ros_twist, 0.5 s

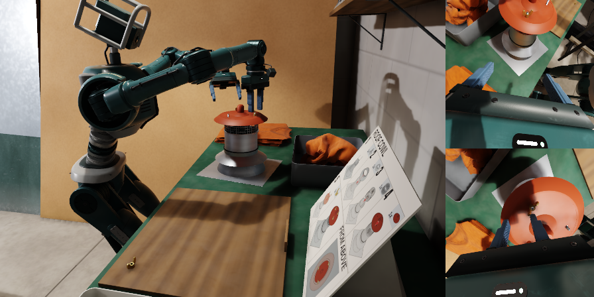R 533 -56 1054, 0 -2 -100, -71 -71 1, 43. L 441 172 1056, 11 -71 -69, -99 -15 1, 104. Base. Camera 362 -1237 1311, 4 94 -33, 100 -5 -3

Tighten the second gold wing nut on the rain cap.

right_twist: {linear: {x: 0.059, y: -0.045, z: -0.001}, angular: {x: 0.00, y: 0.00, z: 0.00}}
right_gripper: {position: 0.043}
left_twist: {linear: {x: 0.000, y: 0.000, z: 0.000}, angular: {x: 0.00, y: 0.00, z: 0.00}}
left_gripper: {position: 0.104}
cmd_vel: {linear: {x: 0.000, y: 0.000}, angular: {z: 0.000}}
